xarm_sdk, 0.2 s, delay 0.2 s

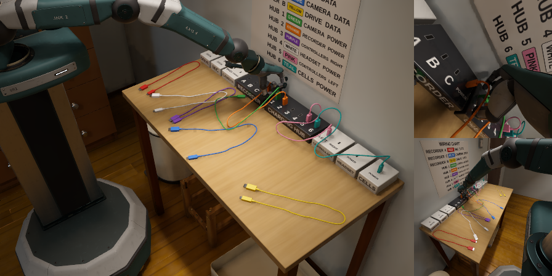R 387 713 50, 34 6 -94, 3 100 7, 12, tips 17 28 106, 18 67 108, 7 43 72. Base. Camera 1191 -76 897, -62 39 -68, 57 82 -5
arm.set_servo_cartesian([386.8, 712.7, 49.8, 175.6, 19.8, 176.6])
arm.set_gripper_position(109)
arm.move_thumb(16.9, 27.8, 106.5)
arm.move_index(18.4, 67.3, 107.7)
arm.move_middle(6.6, 42.9, 72.0)
base.move(0.0, 0.0, 0.0)

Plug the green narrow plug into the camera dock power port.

arm.set_servo_cartesian([379.3, 703.7, 101.2, 175.5, 18.8, 175.6])
arm.set_gripper_position(167)
arm.move_thumb(16.8, 23.7, 107.2)
arm.move_index(16.3, 70.7, 107.7)
arm.move_middle(6.6, 43.2, 74.7)
